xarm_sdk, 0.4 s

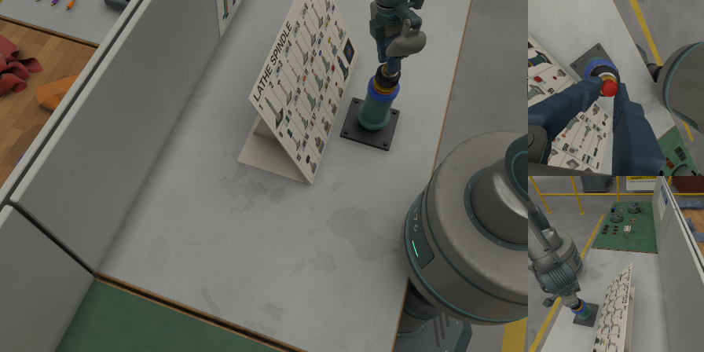R 200 -377 264, -23 17 -96, -31 92 24, 23. Base. Camera 488 360 1116, 0 -46 -89, -100 -2 1
arm.set_servo_cartesian([200.2, -377.0, 264.2, 166.0, -9.3, -159.0])
arm.set_gripper_position(216)
base.move(0.0, 0.0, 0.0)

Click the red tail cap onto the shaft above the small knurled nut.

arm.set_servo_cartesian([199.7, -376.5, 256.6, 166.0, -9.3, -159.0])
arm.set_gripper_position(138)
base.move(0.1, 0.0, 0.0)
